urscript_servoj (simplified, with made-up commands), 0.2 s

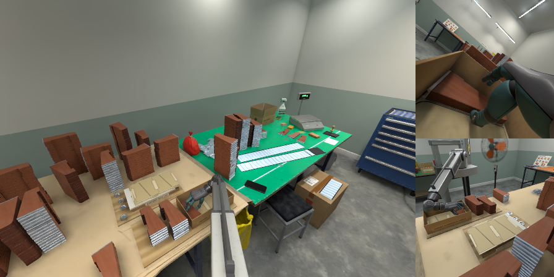R joints 45 71 265 58 -112 -121, 573 -303 49, 11 53 -84, 18 82 54, 68, tips 15 5 122, 24 89 123, 6 89 123, -8 31 78, -18 32 70. Torso joints 696. Base. Camera 19 105 904, 63 -62 -48, -70 -71 0
servoj([0.7923, 1.2452, 0.265, 1.0085, -1.9556, -2.1116])
rq_move(67)
set_thumb([0.015, 0.005, 0.122])
set_index([0.024, 0.089, 0.123])
set_middle([0.006, 0.089, 0.123])
set_ring([-0.008, 0.031, 0.078])
set_little([-0.018, 0.032, 0.070])
set_torso([0.696])
set_base([0.000, 0.000, 0.0000])

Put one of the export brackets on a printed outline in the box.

servoj([0.7912, 1.2447, 0.265, 1.0103, -1.9545, -2.1111])
rq_move(71)
set_thumb([0.015, 0.007, 0.121])
set_little([-0.018, 0.033, 0.070])
set_base([0.000, 0.000, 0.0001])
